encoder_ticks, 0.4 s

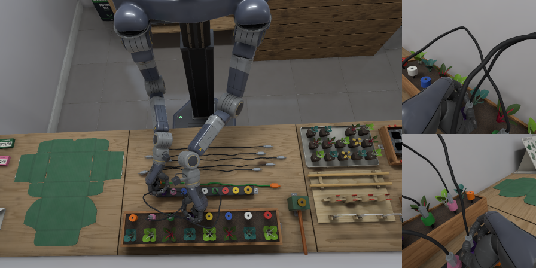R joints -7 8 -4 85 -34 -41 100, 598 -168 55, 65 37 -66, 53 -85 5, 2, tips 21 35 107, 18 59 108, 7 45 63, -10 43 56, -22 41 51. L joints -22 44 -17 49 -37 -51 121, 709 -48 122, 61 -46 -65, -63 -78 -4, 2, tips 18 -34 107, 19 -58 108, 6 -45 63, -10 -43 56, -22 -42 51. Torso joints 658. Base. Camera 760 55 1143, -37 -4 -93, 2 100 -5
1973,2139,1999,3018,1662,1579,3190,2,21,35,107,18,59,108,7,45,63,-10,43,56,-22,41,51,1792,2550,1855,2607,1628,1468,3419,2,18,-34,107,19,-58,108,6,-45,63,-10,-43,56,-22,-42,51,658,0,0,2048

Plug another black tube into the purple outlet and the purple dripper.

1973,2138,1999,3024,1671,1571,3181,3,21,33,107,18,60,108,7,44,63,-10,43,56,-22,41,50,1791,2551,1857,2614,1635,1458,3409,3,18,-32,107,19,-60,108,6,-45,63,-10,-43,56,-21,-42,51,658,0,0,2048
